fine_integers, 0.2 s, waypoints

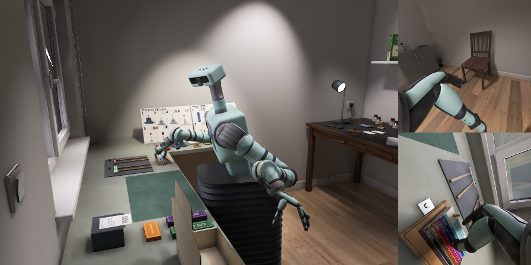R 411 -403 32, 10 -41 -90, 98 19 2, 23, tips 12 15 104, 12 64 105, 5 36 62. L -48 628 116, 23 52 -82, 91 -42 -2, 81, tips 13 10 103, 18 -89 104, 3 -90 105. Base. Camera 316 1463 649, -9 -97 -24, -100 9 -2
41078,-40331,3160,17594,21299,-3681,2261,1231,1503,10427,1241,6406,10515,542,3642,6214,-4823,62781,11607,-22931,-14503,-7018,8060,1273,1030,10332,1781,-8904,10426,343,-8953,10525,0,0,0

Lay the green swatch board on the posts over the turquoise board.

41299,-40216,4710,17595,21300,-3681,1988,1231,1803,10427,1241,6106,10515,542,3649,6238,-4820,62772,11613,-22929,-14499,-7012,8060,1267,1024,10334,1784,-8896,10429,341,-8945,10527,1,1,0
